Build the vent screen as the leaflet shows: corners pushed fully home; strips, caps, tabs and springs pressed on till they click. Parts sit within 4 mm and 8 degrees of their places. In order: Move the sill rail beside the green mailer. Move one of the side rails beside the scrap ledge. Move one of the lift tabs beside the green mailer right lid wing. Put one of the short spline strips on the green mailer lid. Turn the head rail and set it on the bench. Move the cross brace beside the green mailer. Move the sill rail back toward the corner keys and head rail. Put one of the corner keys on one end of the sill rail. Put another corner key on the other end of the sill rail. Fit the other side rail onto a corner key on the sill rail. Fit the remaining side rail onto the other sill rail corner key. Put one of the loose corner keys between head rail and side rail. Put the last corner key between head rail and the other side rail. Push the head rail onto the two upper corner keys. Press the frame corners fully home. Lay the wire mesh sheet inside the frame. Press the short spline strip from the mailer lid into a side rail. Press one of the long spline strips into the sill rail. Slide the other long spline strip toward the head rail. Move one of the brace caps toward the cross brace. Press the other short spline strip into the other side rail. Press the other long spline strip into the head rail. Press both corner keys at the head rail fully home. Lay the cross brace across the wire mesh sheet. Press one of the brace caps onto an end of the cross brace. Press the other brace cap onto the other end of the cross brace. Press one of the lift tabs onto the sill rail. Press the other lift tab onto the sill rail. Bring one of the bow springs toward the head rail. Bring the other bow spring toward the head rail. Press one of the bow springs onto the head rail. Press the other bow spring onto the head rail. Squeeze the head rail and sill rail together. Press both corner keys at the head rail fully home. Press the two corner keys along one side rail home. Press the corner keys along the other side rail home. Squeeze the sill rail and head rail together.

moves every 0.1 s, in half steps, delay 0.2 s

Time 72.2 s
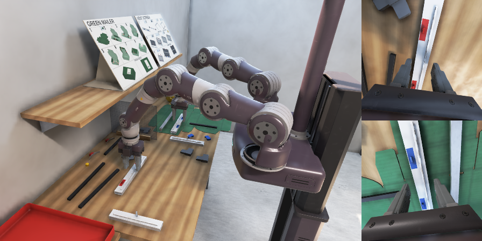C525 R505664586500600500403501525054e538557548 L454659463500600500597500474045e497553437

R501504498
hold
R502498497500500500460
R502496497500500500460
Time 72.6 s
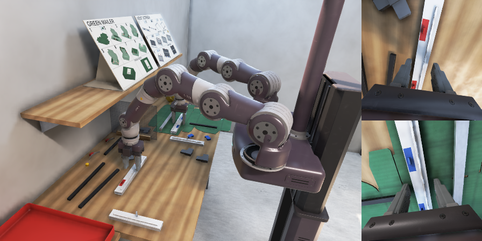C525 R505666586501600500403501525054e537559549 L454659463500600500597500474045e497553437

R501496498502500501460
R501496498502500501490
R501496498500500500490
R502498497500500500490
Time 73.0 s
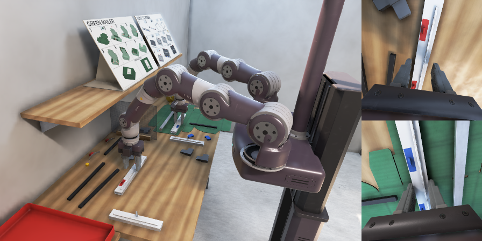C525 R505666586500600500403500525031e537559549 L454659463500600500597500474045e497553437

hold
hold
hold
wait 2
R501468498 L507474490
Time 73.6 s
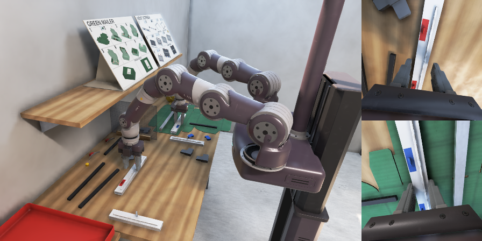C525 R505666586500600500403500525031e537559549 L454659463500600500597500474045e497553437

R502438491 L517452477500496500500
R504424461 L536446452500492500500
R511434424 L553454428500486500500
R514458396 L561458414500484500500
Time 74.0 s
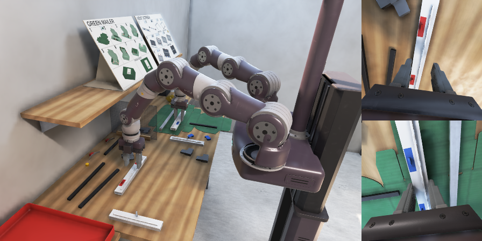C525 R505657584500600501403500525031e538549546 L458652459500600500597501476045e499543435

R515482382 L563462412500484500500
R514498376 L563464412500484497500
R515500375 L564466413500484497500
R517500373 L565464412498484499500
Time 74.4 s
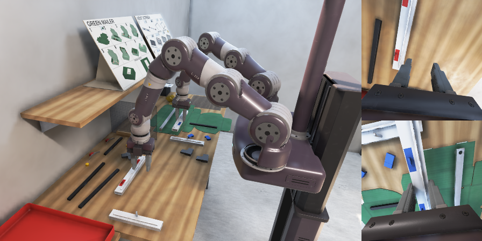C525 R508652561500600501403500525031e535535536 L470644441499600501599501488045e503527426

R517498373 L564464413498484499500
R515498375497502500500 L559468420498486499500
R515498375 L551472431498488499500
R515500375 L540478445498490499500
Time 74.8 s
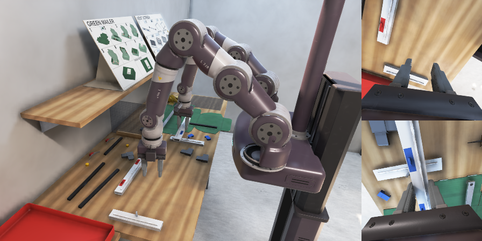C525 R511652536500600501403500525031e531529523 L482637424499600501600501499045e508516415

R515500375 L530484460498494499500
R515500375 L518492476
R517498373
R515498375 L501498498500498500500
